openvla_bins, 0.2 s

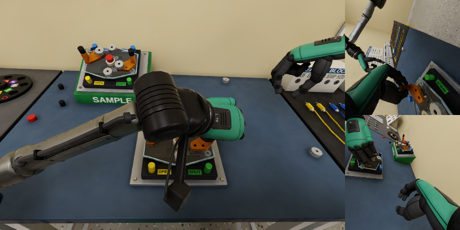R 285 -61 419, -7 73 68, -83 -42 37, 20, tips 15 29 125, 23 65 125, 7 64 125, -10 40 66, -21 39 59. L 92 39 381, 1 17 98, -100 1 1, 7, tips 15 -34 124, 24 -55 126, 6 -56 125, -10 -43 56, -22 -42 51. Base. Head -16 32. Camera 380, 6 -73 -69

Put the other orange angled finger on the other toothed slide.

128 128 128 128 128 128 54 128 128 128 128 128 128 128 128 128 128 128 128 128 128 128 128 131 131 128 128 128 0 128 128 128 128 128 128 128 128 128 128 128 128 128 128 128 128 128 128 128 128
